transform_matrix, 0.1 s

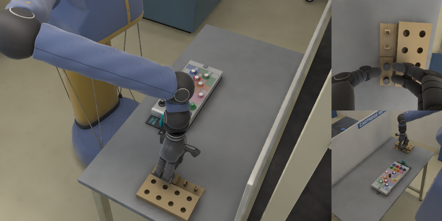R 801 -388 899, 2 -9 -100, 17 -98 9, 21, tips 0 -23 158, 15 21 160, -15 21 160. Base. Camera 1201 -902 1916, -43 52 -74, 76 65 1
matrix: 0.985 0.170 0.017 0.801 0.171 -0.982 -0.085 -0.388 0.002 0.087 -0.996 0.899; gripper: 0.021; thumb: 0.000 -0.023 0.158; index: 0.015 0.021 0.160; middle: -0.015 0.021 0.160
base: 0.000 0.000 0.000

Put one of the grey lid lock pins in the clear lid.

matrix: 0.985 0.170 0.017 0.801 0.171 -0.982 -0.085 -0.389 0.002 0.087 -0.996 0.895
